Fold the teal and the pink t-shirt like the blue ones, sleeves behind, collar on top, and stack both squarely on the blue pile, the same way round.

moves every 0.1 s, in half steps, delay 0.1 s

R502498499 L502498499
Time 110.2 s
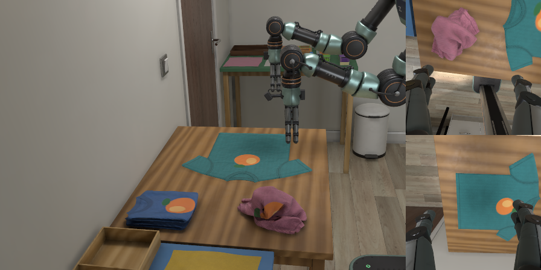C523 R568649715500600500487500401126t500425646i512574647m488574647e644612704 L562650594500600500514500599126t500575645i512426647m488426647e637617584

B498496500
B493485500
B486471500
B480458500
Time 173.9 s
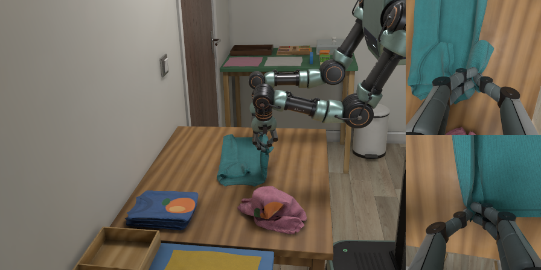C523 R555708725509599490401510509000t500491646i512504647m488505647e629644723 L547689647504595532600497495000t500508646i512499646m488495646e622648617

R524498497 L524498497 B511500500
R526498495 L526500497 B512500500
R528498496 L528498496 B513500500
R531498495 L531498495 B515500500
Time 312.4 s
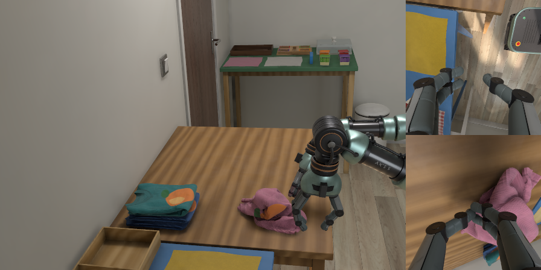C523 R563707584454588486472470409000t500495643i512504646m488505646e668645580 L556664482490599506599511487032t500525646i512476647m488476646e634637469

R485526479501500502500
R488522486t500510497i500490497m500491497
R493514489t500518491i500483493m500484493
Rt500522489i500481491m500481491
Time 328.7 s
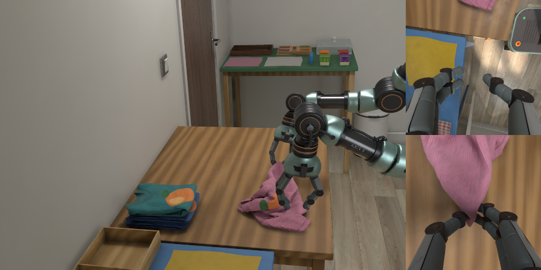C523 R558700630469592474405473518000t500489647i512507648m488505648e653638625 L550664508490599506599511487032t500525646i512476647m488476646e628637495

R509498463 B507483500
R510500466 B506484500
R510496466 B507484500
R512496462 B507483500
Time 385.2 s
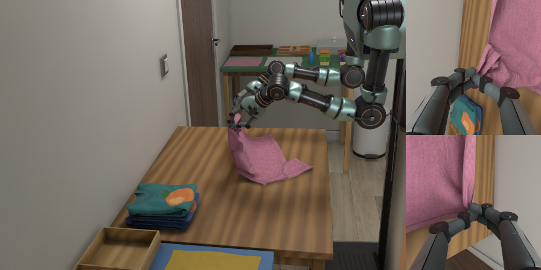C523 R529678721429567480430429509000t500499642i512502643m488512647e649648721 L519662645437568538570571490000t500507646i512497646m488495646e632647615

hold
hold
hold
R496502501501500498500 L496500501
R487504500 L487504502501500498500
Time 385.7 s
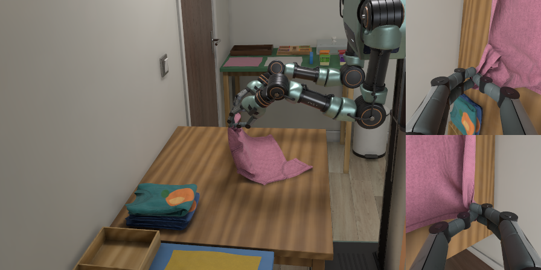C523 R529678721429568480430429509000t500499642i512502643m488512647e649648721 L519663645437568538570571490000t500507646i512497646m488495646e631647615

R479508500501498496500 L478506504501498496500
R473512500500498494500 L472510504502498494500
R470514503500498492500 L467514505502498494500
R470516503500496492500 L465516504502498494500
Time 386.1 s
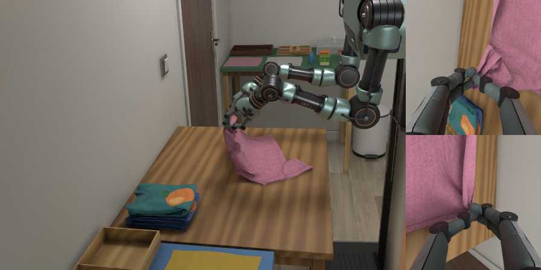C523 R523681721432571479427432508000t500499642i512502643m488512647e642647722 L513665646439570538573568492000t500507646i512497646m488495646e625647615

R470516503502496492500 L465516506502498494500
R470516503502498492500 L467516507502498494500
R468516503500498492500 L467520507502498494500
R470518503500498492500 L467522505502498494500
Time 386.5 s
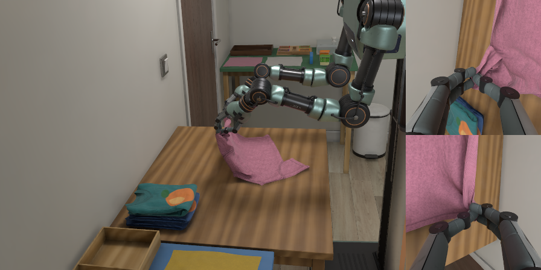C523 R517685722437575479423437506000t500499642i512502643m488512647e632646724 L505669647442572538576565494000t500507646i512497646m488495646e616645615

R474518505500498492500 L469522505502498494500
R474518505502498494500 L470524508502498494500
R475518505502498494500 L472526508502500494500
R478520504500498494500 L474526509504500495500
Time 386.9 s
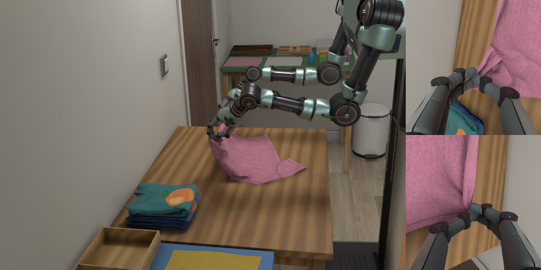C523 R511690722442578478419441504000t500499642i512502643m488512647e624644725 L498675648445574539579562495000t500507646i512497646m488495646e609643615

R478520504500498494500 L474526509504500495500
R478518504500498494500 L474528509502500494500
R480518504502498494500 L476530510502500494500
R482518505502500494500 L478530510502498494500
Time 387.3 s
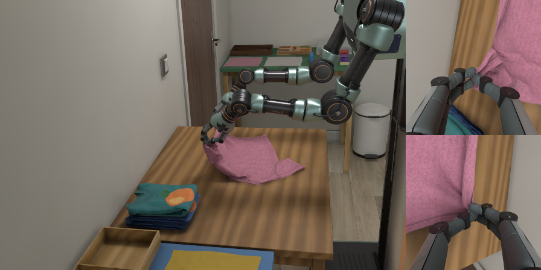C523 R506694723446581478417445503000t500499642i512502643m488512647e617641727 L493682650448575540581558496000t500507646i512497646m488495646e602641615

R482518503500500494500 L479530508502498494500
R482516503499498496500 L478530510502500494500
R484518506501498496500 L479532508502500494500
R486518506502498494500 L479534508502498494500
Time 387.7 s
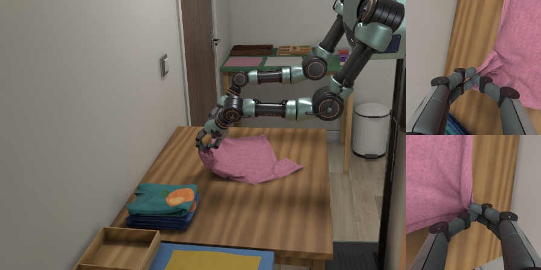C523 R502699724449583477415448502000t500499642i512501643m488512647e610637728 L488689652451577541584555498000t500507646i512497646m488495646e595637616

R486518506502498494500 L483532509502498494500
R488516505501498496500 L484532510
R490516505501498496500 L484530510503500497500
R492512506501498496500 L487528509503498497500
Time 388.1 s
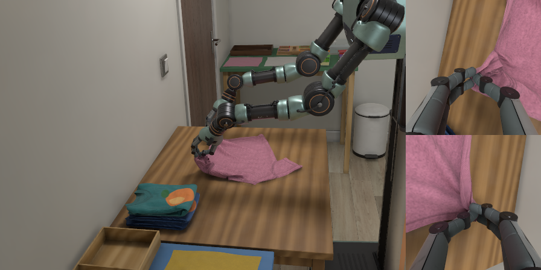C523 R499703725452585477413451500000t500499642i512501643m488512647e604633729 L484696654453578542586552499000t500507646i512497647m488495646e588633617

R494510505 L490522505501498496500
R498506501501500498500 L496516505
R500502500501500498500 L499506502501500498500
hold
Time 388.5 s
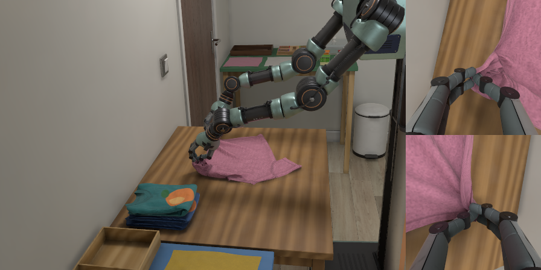C523 R497705726454586477412453500000t500499642i512501643m488512647e600630730 L482700656455579542587550500000t500507646i512497646m488495646e583629618

hold
hold
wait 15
R505498506 L502498501499500502500
R505498510502502501500 L499500502498498506500
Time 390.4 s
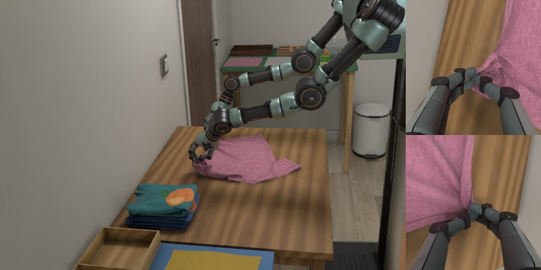C523 R498705726454586477412453500000t500499642i512501643m488512647e600630730 L482700655455579542587550500000t500507646i512497646m488495646e583629618

R507498517502504501500 L497500503496498507500
R507498519501504502500 L497500503495496509500
R510500524501506502500 L494502505495496509500
R510500524503506503500 L494504505495496511500
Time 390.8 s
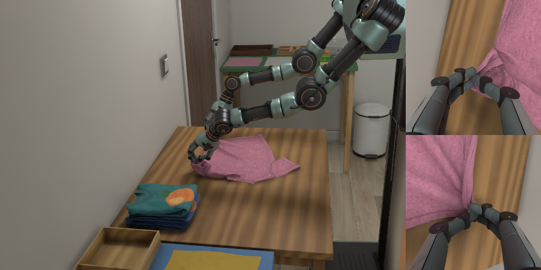C523 R498705729453586480412452501000t500499642i512501643m488512647e602632732 L480701656450577539584554501000t500507646i512497646m488495646e584629619

R509500526503506503500 L491500503495496511500
R509500526504506501500 L495504503493496510500
R508500523504506501500 L495502503495496511500
R506498521503504503500 L495502503495496509500
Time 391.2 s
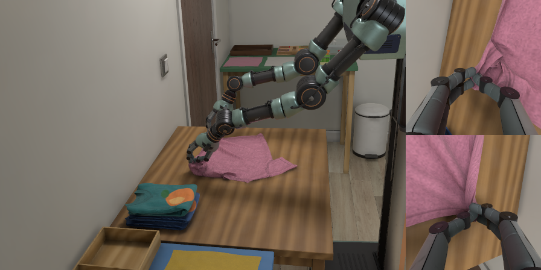C523 R500706735451586484413451504000t500499642i512501643m488512647e605633733 L478702657443575534580561500000t500507646i512497646m488495646e585629621

R507500517501504502500 L496500501496496507500
R507500512i500492496 L498498501496498505500
R504498507502502501500
L501498496499500502500
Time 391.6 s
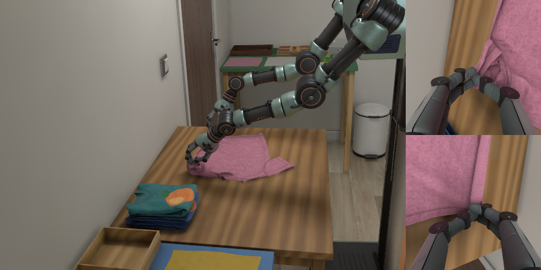C523 R500706738450585485414450506000t500499642i512501643m488512647e606634734 L477703657439573531577564500000t500507646i512497646m488495646e584629622

hold
L503498497
hold
hold
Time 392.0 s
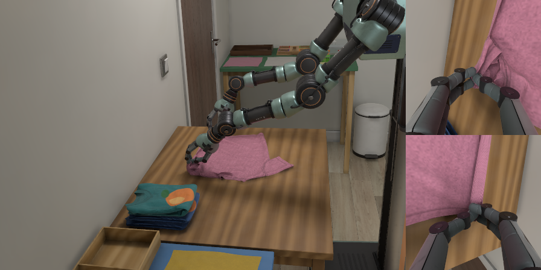C523 R500706738449585486414450505000t500499642i512501643m488512647e606634734 L477703657439573531577564500000t500507646i512497646m488495646e584629622

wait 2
L504488501501500498500
R501496498 L507480504501502496500
R499496498501500498500 L510474507502502494500
R497494497 L514470510502504492500
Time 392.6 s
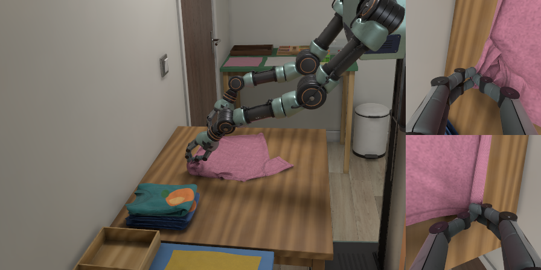C523 R500706738450585486414450505000t500499642i512501643m488512647e605634734 L478700658441574532578562500000t500507646i512497646m488495646e586630623

R497494497499500498500 L515464511503506490500
R499494498 L520464510502506488500
R499494498501500498500 L525464508503504484500
R499494496501500498500 L529466507503504484500
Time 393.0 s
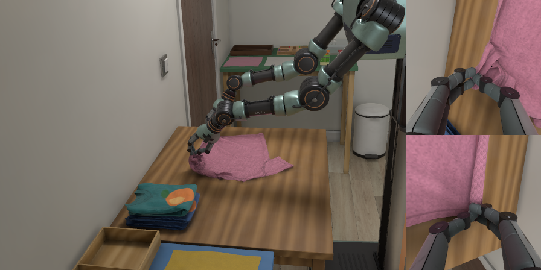C523 R499705738451586486413452506000t500499642i512501643m488512647e603632734 L481693660449578535583555498000t500507646i512497646m488495646e588631623

R499494496499500498500 L532470503503504482500
R501496496499500496500 L537474503503502482500
R502496499 L537478501503500482500
R501494496501500496500 L540486499503502482500
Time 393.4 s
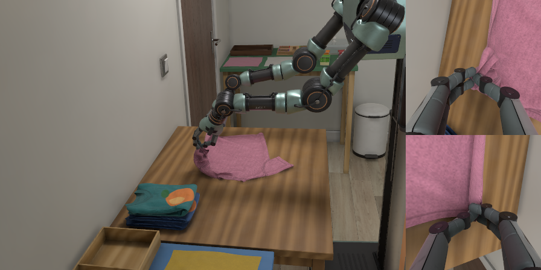C523 R499705737453587486412454506000t500499642i512501643m488512647e602631734 L489688661459583538589545498000t500507646i512497647m488495646e591633623

R503496497499500496500 L540494498503502482500
R503498497499500496500 L542500498504502480500
R504502499499500496500 L540504498504502480500
R504500499499500496500 L541508496503502482500
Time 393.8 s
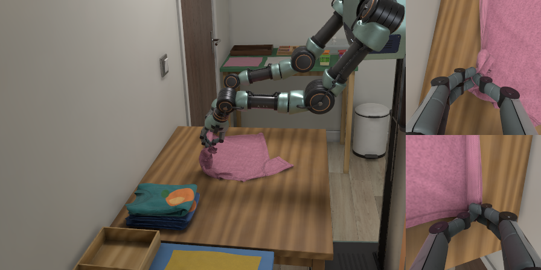C523 R499705737456589486410457506000t500499642i512501643m488512647e600630734 L497688661472587541595532497000t500507646i512497647m488495646e592634622

R504500499499500496500 L541510496503502482500
R506502500499500496500 L541514496504502480500
R507504498501500496500 L537516495503500482500
R504504499501500496500 L535522494503500482500
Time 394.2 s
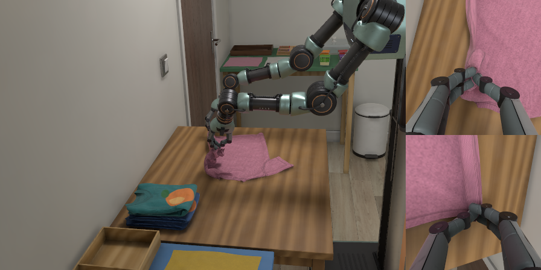C523 R499706737459590485409459506000t500499642i512501643m488512647e599629734 L505692661483589543598520497000t500507646i512496647m488495646e594635621

R505504497 L533524495503502484500
R504502499499500498500 L531528495502502486500
R506504500 L528532496502500486500
R504502501501500498500 L526532495502500486500
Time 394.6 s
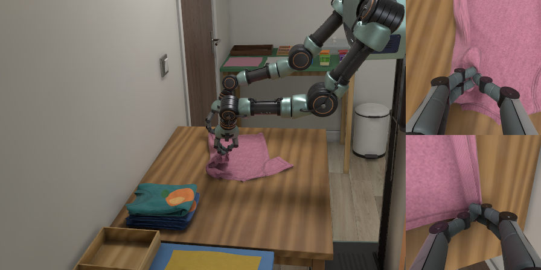C523 R500708737461591485408461506000t500499642i512501643m488512647e597628734 L511698660493589545600509497000t500507646i512496647m488495646e594636620

R504506499501500496500 L522534496501500490500
R504506499 L520534496500500492500
R504504499499500498500 L516534494500500494500
R506504500 L514530494500500494500
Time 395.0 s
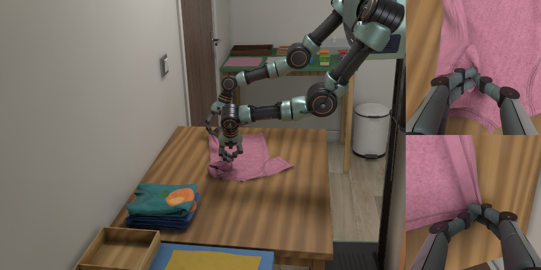C523 R500710737463592485407463506000t500499642i512501643m488512647e596626734 L515705659499589545600502497000t500507646i512496647m488495646e593635619

R504502499 L512524495
R504502499501500498500 L507516496501500498500
L505508497
hold
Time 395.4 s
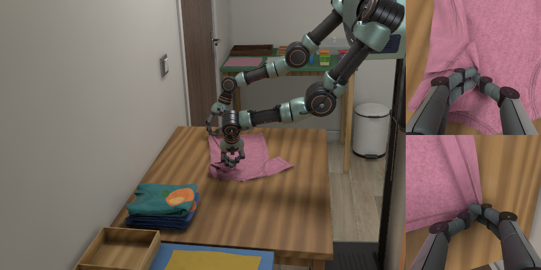C523 R500710737464592485407464506000t500499642i512501643m488512647e594625734 L517709659501589546600500497000t500507646i512496647m488495646e592635618

hold
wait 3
R504496499
hold
R504496499
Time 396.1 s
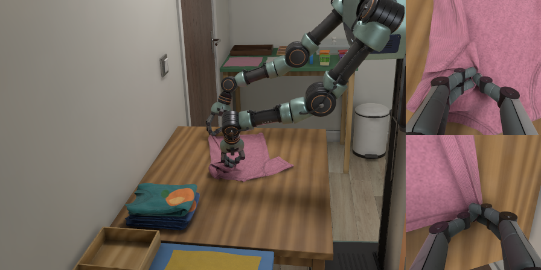C523 R501710737464592485407464506000t500499642i512501643m488512647e595625734 L517709659501589546600500497000t500507646i512496647m488495646e592635618

R504496499
hold
hold
L500496500
L498494499
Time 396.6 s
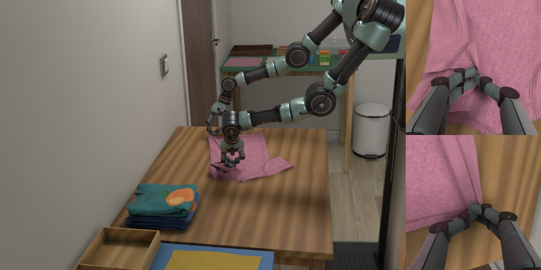C523 R501710737464592485407464506000t500499642i512501643m488512647e595625734 L517709659501589546600500497000t500507646i512496647m488495646e592635618

L494490500498500499500
L490488499
L484488497498500501500
L482494497496500501500
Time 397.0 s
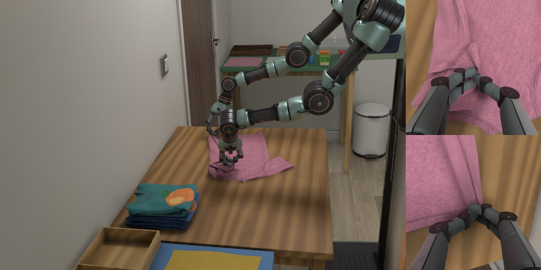C523 R501710737464592485407464506000t500499642i512501643m488512647e595625734 L514708659501590544600500497000t500507646i512496647m488495646e589633619

L482500497
L482502497
L487506496
L492504498498500501500
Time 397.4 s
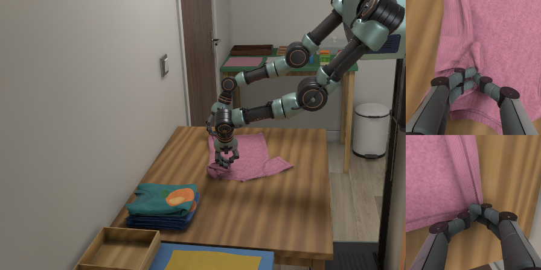C523 R501710737464592485407464506000t500499642i512501643m488512647e595625734 L510709658501590543600500497000t500507646i512496647m488495646e584629619

L498502499
hold
L502498499
hold
hold
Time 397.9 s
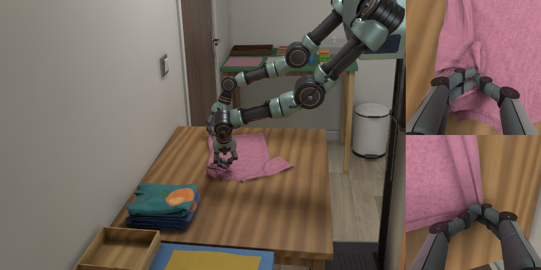C523 R501710737464592485407464506000t500499642i512501643m488512647e595625734 L510710658501591542600500497000t500507646i512496647m488495646e583628619

R504496499t500512493i500496498m500485493 L504498499t500480489i500514493m500514493
R507494498t500497499i500507501m500496497 L507500498t500496495i500499497m500500497
R511494499t500481503i500516503m500509500 L509500498t500513499i500484500m500485500
R511494499t500481503i500522504m500512500 L509500498t500518500i500482500m500481501
R511494499t500478503i500518503m500514501 L511500499t500520501i500479501m500481501
